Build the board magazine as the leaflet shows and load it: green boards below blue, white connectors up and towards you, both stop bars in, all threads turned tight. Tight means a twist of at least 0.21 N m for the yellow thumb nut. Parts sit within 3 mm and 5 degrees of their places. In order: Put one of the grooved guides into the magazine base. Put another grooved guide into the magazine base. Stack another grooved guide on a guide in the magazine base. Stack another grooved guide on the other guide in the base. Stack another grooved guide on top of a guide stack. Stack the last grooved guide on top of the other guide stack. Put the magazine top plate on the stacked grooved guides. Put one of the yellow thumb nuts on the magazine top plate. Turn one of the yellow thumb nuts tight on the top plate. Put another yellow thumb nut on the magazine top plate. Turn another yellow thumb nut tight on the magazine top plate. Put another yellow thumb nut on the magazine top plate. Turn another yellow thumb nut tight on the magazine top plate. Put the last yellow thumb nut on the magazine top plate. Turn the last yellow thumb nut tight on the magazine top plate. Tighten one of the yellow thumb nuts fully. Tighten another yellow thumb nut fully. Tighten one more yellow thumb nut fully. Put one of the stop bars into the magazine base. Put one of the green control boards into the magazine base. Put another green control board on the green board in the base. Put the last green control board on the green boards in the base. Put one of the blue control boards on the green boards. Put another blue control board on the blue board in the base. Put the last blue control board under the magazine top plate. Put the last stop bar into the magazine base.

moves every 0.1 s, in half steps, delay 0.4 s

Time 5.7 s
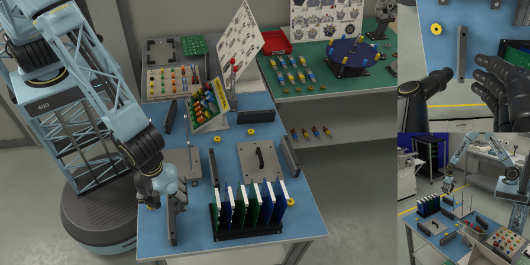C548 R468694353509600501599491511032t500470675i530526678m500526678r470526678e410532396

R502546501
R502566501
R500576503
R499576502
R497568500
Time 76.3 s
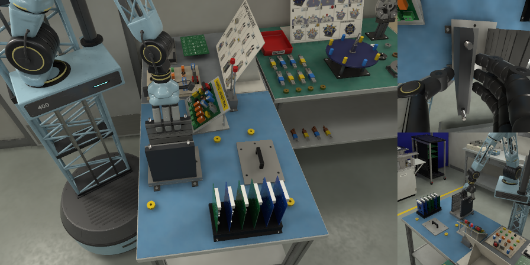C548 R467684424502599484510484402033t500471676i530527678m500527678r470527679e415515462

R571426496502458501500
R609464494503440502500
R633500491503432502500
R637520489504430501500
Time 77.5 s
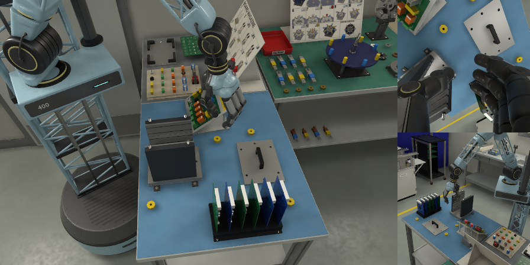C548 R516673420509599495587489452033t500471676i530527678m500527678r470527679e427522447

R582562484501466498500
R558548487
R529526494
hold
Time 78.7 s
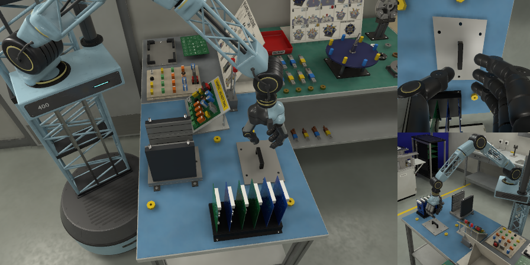C548 R550697414509600501599491507031t500471676i530526678m500526678r470526679e456553429

R497558500m500501500r500501500
R497546500m500501500r500501500
R500524500
hold
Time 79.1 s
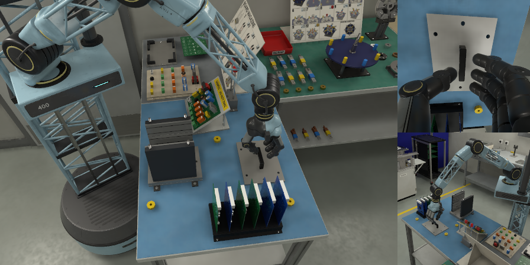C548 R550712414508600501599492507023t500476675i530524678m500523678r470523678e461562428

hold
hold
hold
Rt500502500i500498500m500499500r500499500
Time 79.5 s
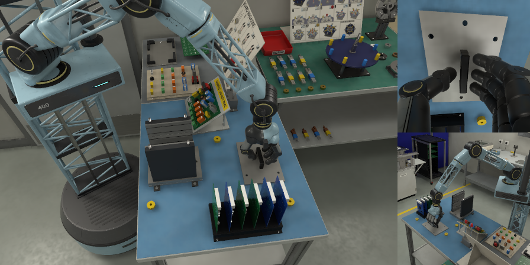C548 R550720414508600501599492507026t500475676i530524678m500524678r470523678e465568427

Rt500505500i500494500m500495500r500496500
Rt500505500
Rt500505500i500494500m500495500r500496500
Rt500505500i500494500m500495500r500496500
Rt500505500i500494500m500495500r500496500
Rt500505500i500494500m500495500r500496500
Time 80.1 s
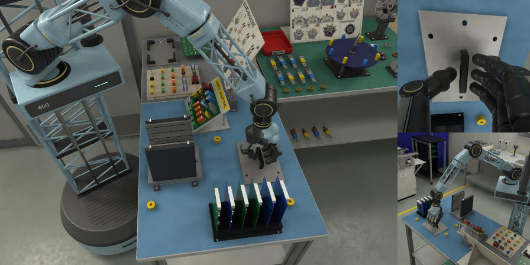C548 R550720414508600501599492507023t500476676i530522678m500522678r470522678e464568427

Rt500500499i500499499m500499500r500496500
Rt500500499r500495500
Rt500507497i500494498m500497499r500498499
Rt500517494i500489497m500492497r500495498
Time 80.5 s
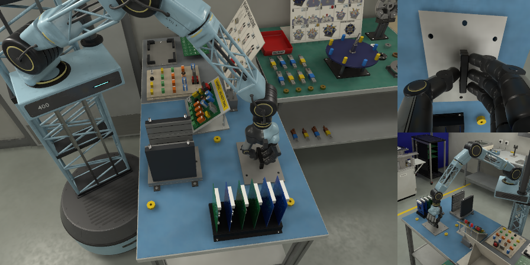C548 R550720414508600501599492507012t500481676i530516679m500516678r470517678e464568427

R497500500t500525489i500485495m500487495r500490495
R497496500t500525488i500484494m500486495r500488495
R500480500
R498458499
R494426498500506500500i500485494
R486402500500516500500
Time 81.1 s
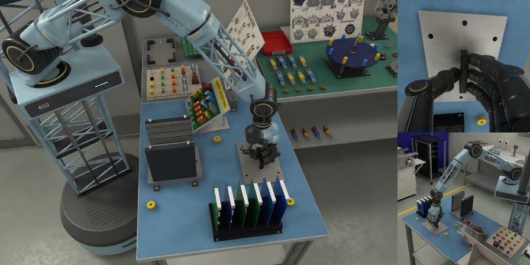C548 R550720414508600501599492506008t500484676i530515679m500515678r470515678e464568427

R471386499500530500500
R456384500500540500500
R445386498500548500500
R441390497499550502500
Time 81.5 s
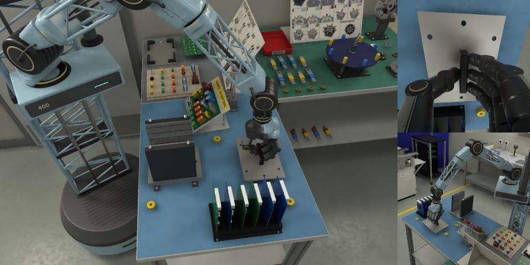C548 R549711414508600501600492504008t500483676i530514679m500515678r470515678e462563428

R436392497499550502500
R432396496499550502500
R421402493500550503500
R414408493500550503500
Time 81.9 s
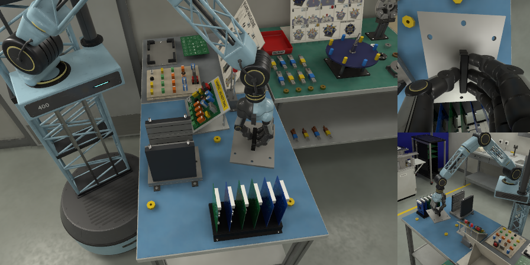C548 R540688414509600498596491475008t500483676i530514679m500515678r470515678e451545434

R407420493499550502500
R399430494499550502500
R390448493500550503500
R385462490500550503500
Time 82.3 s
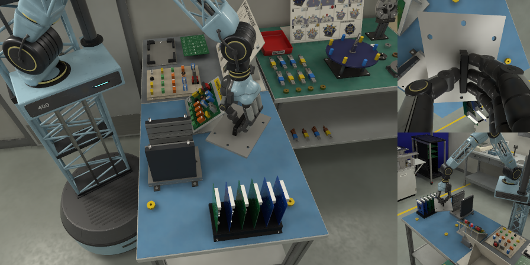C548 R525669413508600495582491443008t500483676i530514679m500515678r470515678e436529443

R382482490499548502500
R381496492499548502500
R380510493500550503500
R385518492500548503500
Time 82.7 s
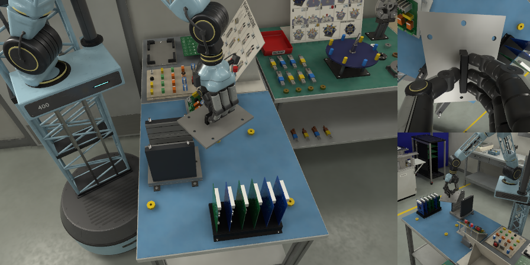C548 R504656411506600493557491418008t500483676i530514679m500515678r470515678e418517450

R406520495499538502500
R431516498499524502500
R464506499499512502500
hold
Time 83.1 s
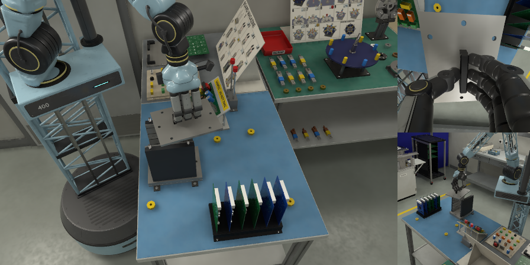C548 R480657410503600492526491404008t500483676i530514679m500515678r470515678e403510453

R500496500
hold
hold
R500500500
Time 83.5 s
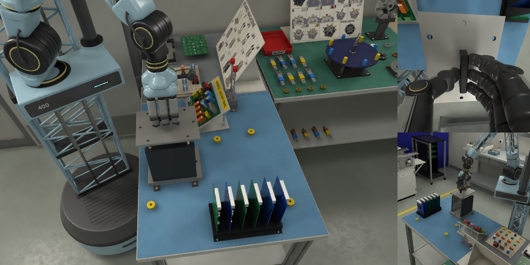C548 R468660409501600491510491401008t500483676i530514679m500515678r470515678e397507454

R499506502498502499500
R500508503
R499508502500502497500t500523489m500486494r500487494
R500508500
